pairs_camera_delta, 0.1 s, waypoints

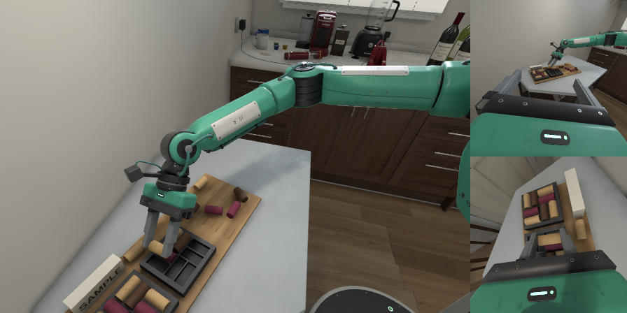R -161 185 515, -22 97 -4, -86 -17 49, 46. L 103 291 61, -56 -43 71, 83 -22 52, 110. Base. Camera 554, 4 -78 -63

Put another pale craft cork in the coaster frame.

R: position x=-8 y=+24 z=+5 rotation rx=+0.2 ry=-0.6 rz=-0.1 grip=-8 | L: position x=+0 y=+0 z=+0 rotation rx=+0.0 ry=+0.0 rz=+0.0 | base forward=+0 left=+1 turn_left=+0.0
